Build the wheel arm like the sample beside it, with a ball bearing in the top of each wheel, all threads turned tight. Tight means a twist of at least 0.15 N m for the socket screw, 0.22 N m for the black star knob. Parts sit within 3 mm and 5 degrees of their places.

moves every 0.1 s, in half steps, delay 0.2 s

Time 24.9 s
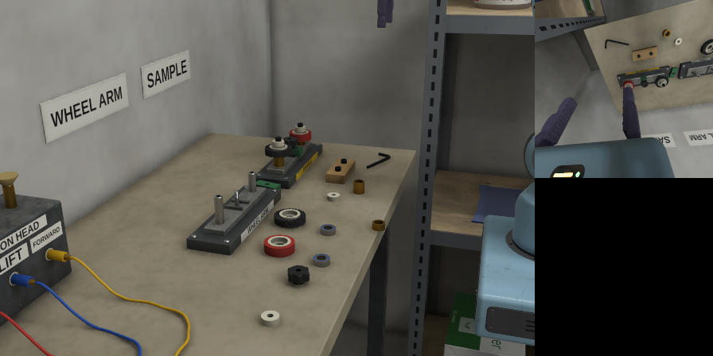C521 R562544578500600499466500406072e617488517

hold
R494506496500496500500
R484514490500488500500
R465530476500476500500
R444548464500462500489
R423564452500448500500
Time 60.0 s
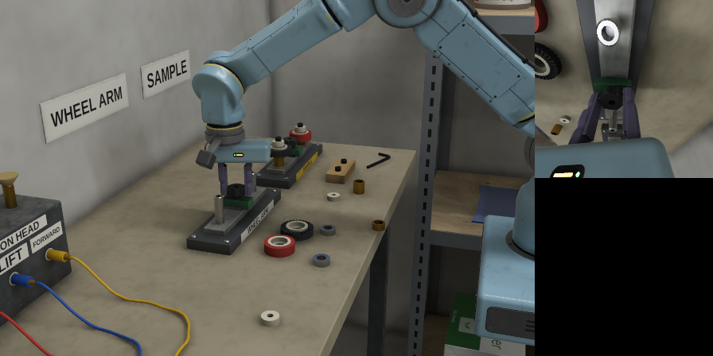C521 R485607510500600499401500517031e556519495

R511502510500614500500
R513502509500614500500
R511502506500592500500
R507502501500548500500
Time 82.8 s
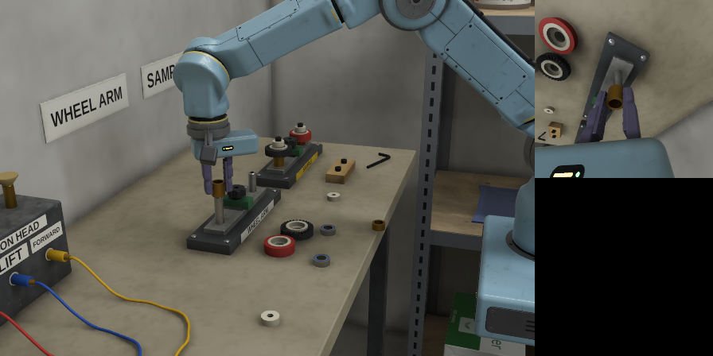C521 R480599491500600500405500470022e556519489

hold
hold
hold
R500508500
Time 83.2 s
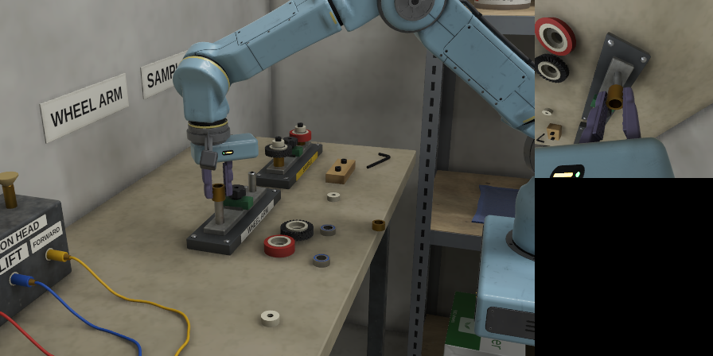C521 R480600491500600500405500470022e556520489

R500518500
R500530500
R500534500
R500536500
R500532500
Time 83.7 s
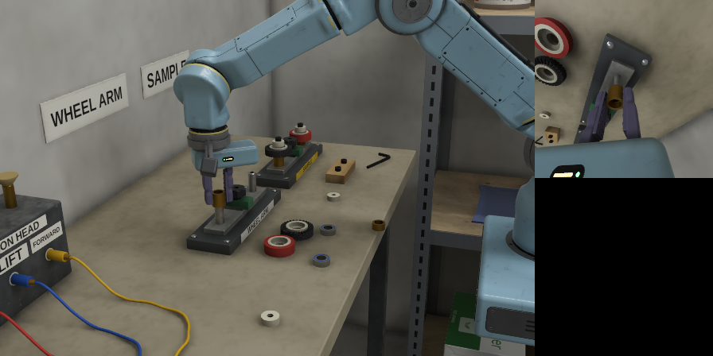C521 R480605491500600500405500470022e554521489

R500524500
R500512500
R500506500
hold
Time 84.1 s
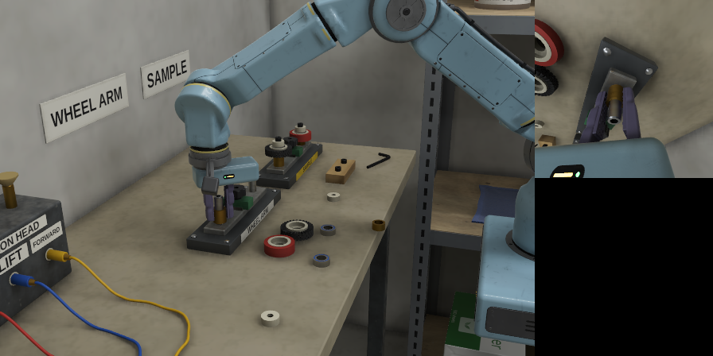C521 R480611491500600500405500470022e553523489

hold
R497502499500500500510
hold
R497500499
hold
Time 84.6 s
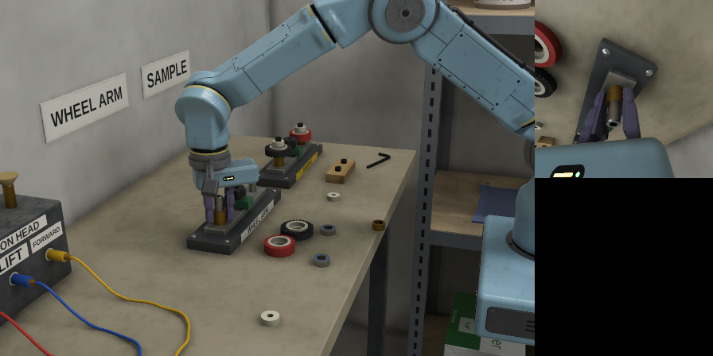C521 R479611491500600500405500470027e552524489

hold
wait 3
R500490500
R500478500
R500458500
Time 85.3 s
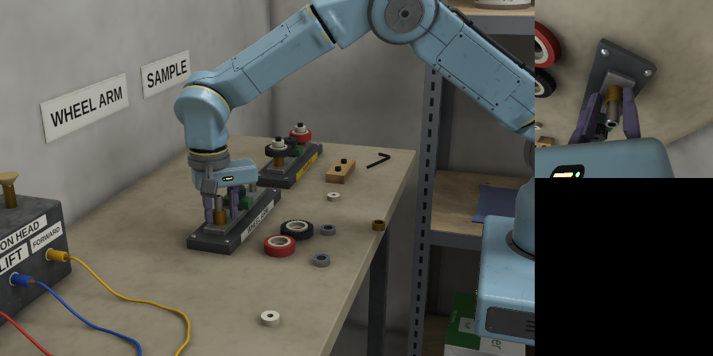C521 R479611491500600500405500470032e552523489

R500444500
R500442500
R502450499500500500535
R507466501500504500500
